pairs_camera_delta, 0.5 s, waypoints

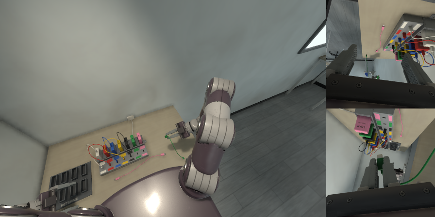R 35 169 748, -85 42 31, 34 90 -27, 15. L -434 422 582, 55 18 82, -46 -75 48, 94. Base. Camera 908, 0 -66 -75

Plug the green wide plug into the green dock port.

R: position x=-166 y=+106 z=+59 rotation rx=-13.0 ry=+12.0 rz=-10.2 grip=-15 | L: position x=-1 y=+0 z=+0 rotation rx=+0.0 ry=+0.1 rz=-0.1 | base forward=+0 left=+0 turn_left=+0.0
